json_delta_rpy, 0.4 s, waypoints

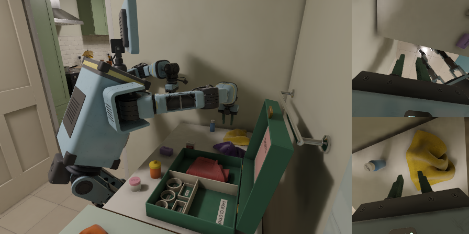R 688 -237 903, 15 8 -99, 48 -87 0, 37. L 447 22 1014, 1 0 -100, -82 -58 0, 29. Base. Camera -236 -1012 1389, 53 77 -36, 82 -57 0

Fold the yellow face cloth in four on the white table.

{"right": {"position": {"x": 7.2, "y": 4.8, "z": -7.3}, "rotation": {"roll": 0.4, "pitch": -0.3, "yaw": -4.5}}, "left": {"position": {"x": -0.7, "y": -0.6, "z": -0.1}, "rotation": {"roll": 0.7, "pitch": -0.6, "yaw": 0.0}}}
